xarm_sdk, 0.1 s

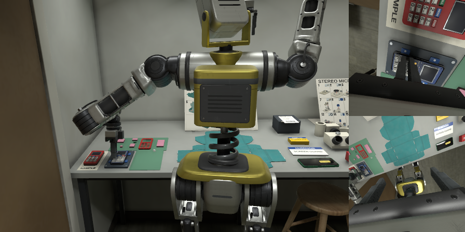R 338 -47 554, 0 0 -100, 0 -100 0, 110. L 216 490 32, -22 -1 -97, 97 13 -22, 7. Base. Camera -869 4 589, 94 17 -31, 17 -98 -3
right.set_servo_cartesian([338.2, -47.2, 554.2, -179.9, 0.0, 0.0])
right.set_gripper_position(850)
left.set_servo_cartesian([215.6, 489.5, 32.4, -167.2, -1.2, 97.6])
left.set_gripper_position(52)
base.move(0.0, 0.0, 0.0)

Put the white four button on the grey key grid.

right.set_servo_cartesian([338.0, -47.5, 554.3, -179.9, 0.0, 0.0])
left.set_servo_cartesian([215.7, 489.6, 32.5, -166.9, -1.2, 97.6])
left.set_gripper_position(34)
